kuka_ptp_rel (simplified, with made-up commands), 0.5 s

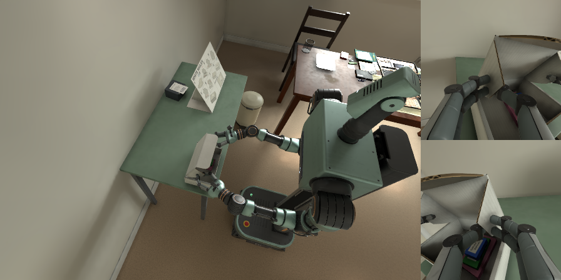R joints -16 -6 113 53 -35 40, 528 -108 936, 87 45 -20, 42 -89 -17, 0, tips 0 -11 146, 12 6 145, -12 7 146. L joints -16 -6 113 52 -35 40, 528 108 937, 87 -45 -20, -42 -89 17, 0, tips 0 7 146, 12 -9 146, -12 -10 145. Torso joints 740. Base. Camera 416 489 1906, 10 -53 -84, -96 -27 5

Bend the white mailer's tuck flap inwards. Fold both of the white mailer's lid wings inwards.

R: PTP_REL {A1 -0.92, A2 3.55, A3 -10.23, A4 37.12, A5 3.95, A6 -43.50}
L: PTP_REL {A1 -0.93, A2 3.54, A3 -10.37, A4 37.68, A5 4.05, A6 -43.94}
